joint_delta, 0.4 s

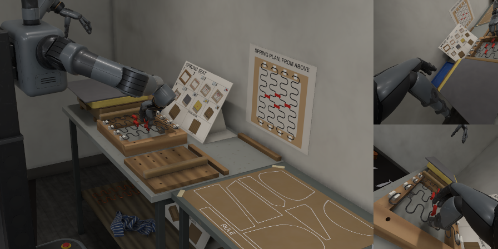R joints 44 70 -66 111 118 -37 -63, 473 -121 93, 2 24 -97, 7 97 24, 38, tips 17 20 124, 26 74 125, 6 74 124, -13 40 66. L joints -5 54 48 117 88 -95 -22, 431 489 374, 16 -7 -98, -86 49 -18, 96, tips 17 13 122, 29 -106 123, 6 -107 125, -18 -107 121. Torso joints 740. Base. Camera -581 -1996 960, 52 77 -38, 83 -56 1

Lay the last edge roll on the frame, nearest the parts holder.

R409588587451643402320499t500500500i500499500m500500500r500499500 L499498499501499501499500t500500500 T501 B500500500
